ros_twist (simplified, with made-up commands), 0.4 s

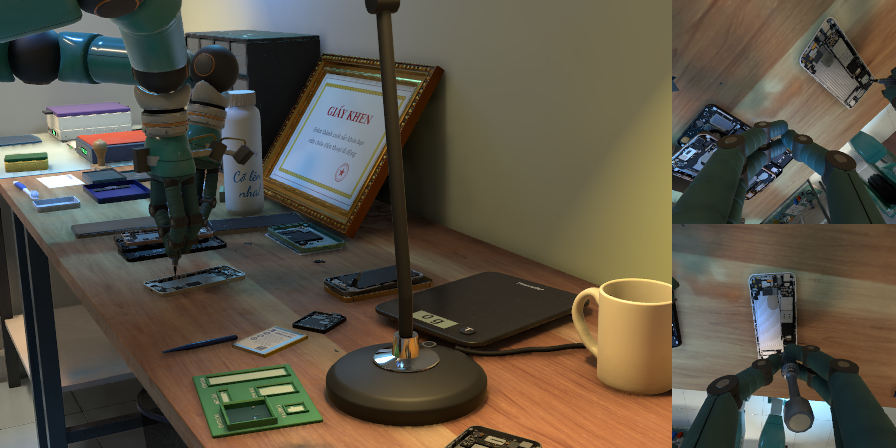R 504 -83 67, 0 0 -100, 17 -99 0, 3, tips 0 -9 145, 12 9 146, -12 13 145. L 562 49 56, -29 -12 -95, -70 -65 29, 0, tips 0 6 145, 12 -4 146, -12 -3 146. Base. Camera 172 -1256 391, 43 87 -25, 90 -45 -2

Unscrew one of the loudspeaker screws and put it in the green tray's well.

right_twist: {linear: {x: -0.002, y: 0.001, z: -0.020}, angular: {x: 0.00, y: -0.01, z: 0.00}}
right_gripper: {position: 0.000}
right_thumb: {thumb_x: 0.000, thumb_y: -0.017, thumb_z: 0.010}
right_index: {index_x: 0.000, index_y: 0.014, index_z: 0.007}
right_middle: {middle_x: 0.000, middle_y: 0.012, middle_z: 0.007}
left_twist: {linear: {x: 0.000, y: 0.000, z: 0.000}, angular: {x: 0.00, y: 0.00, z: 0.00}}
left_gripper: {position: 0.000}
left_thumb: {thumb_x: 0.000, thumb_y: 0.000, thumb_z: 0.000}
left_index: {index_x: 0.000, index_y: 0.000, index_z: 0.000}
left_middle: {middle_x: 0.000, middle_y: 0.000, middle_z: 0.000}
cmd_vel: {linear: {x: 0.000, y: 0.000}, angular: {z: 0.000}}
